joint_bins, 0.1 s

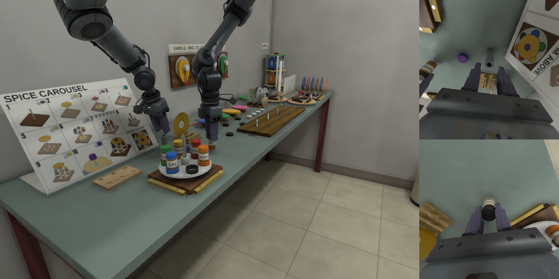R joints 65 39 -124 110 -46 -34 92, 265 -203 846, 0 0 -100, -87 50 0, 28. L joints 56 -4 -93 53 -56 -17 48, 446 -120 870, 0 -27 -96, 100 0 0, 36. Torso joints 593. Base. Camera -257 527 1164, 55 -76 -35, -81 -58 -3

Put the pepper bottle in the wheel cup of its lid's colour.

136 129 129 140 118 128 140 0 128 128 128 128 128 128 128 98 128 128 128 128
